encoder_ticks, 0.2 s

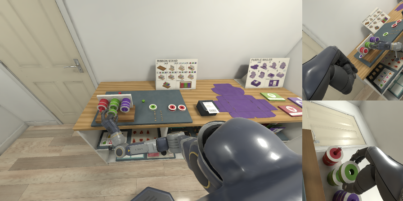R joints 19 33 -89 67 -91 -72 70, 603 -57 125, 87 -50 2, 34 62 70, 56, tips 16 9 124, 24 80 126, 6 80 126, -10 43 56, -22 42 51. L joints 69 66 -28 87 104 -103 -38, 438 344 348, 24 -35 -91, -52 74 -42, 0, tips 21 -44 80, 18 -47 124, 6 -44 74, -10 -40 66, -22 -39 60. Torso joints 585. Base. Head -33 42. Camera 104 -43 633, 62 -40 -67, -54 -84 0
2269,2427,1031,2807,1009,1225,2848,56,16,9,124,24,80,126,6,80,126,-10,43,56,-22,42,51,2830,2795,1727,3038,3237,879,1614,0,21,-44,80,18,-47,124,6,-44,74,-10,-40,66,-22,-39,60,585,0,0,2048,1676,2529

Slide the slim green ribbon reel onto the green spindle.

2267,2440,1038,2792,1013,1235,2863,41,16,31,122,23,69,124,6,68,123,-10,44,55,-22,42,51,2830,2795,1727,3038,3237,879,1614,0,21,-44,81,17,-48,124,6,-43,74,-10,-40,66,-22,-39,60,585,0,0,2048,1676,2529
